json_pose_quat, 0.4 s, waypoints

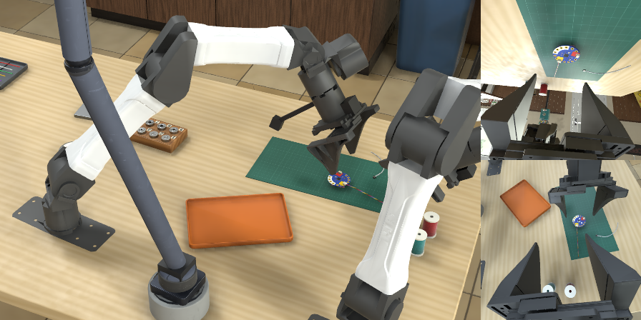R 370 -213 164, -1 77 -64, 100 6 6, 75. L 423 -98 64, -2 -58 -82, 100 -6 2, 75. Camera -743 -544 1007, 69 40 -61, 50 -87 0
{"right": {"position": [0.370, -0.213, 0.164], "rotation": [0.290, -0.612, -0.667, -0.311], "gripper": 0.075}, "left": {"position": [0.423, -0.098, 0.064], "rotation": [0.213, 0.696, 0.651, -0.216], "gripper": 0.075}}

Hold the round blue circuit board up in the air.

{"right": {"position": [0.370, -0.212, 0.164]}, "left": {"position": [0.422, -0.097, 0.055], "rotation": [0.209, 0.699, 0.648, -0.218], "gripper": 0.060}}
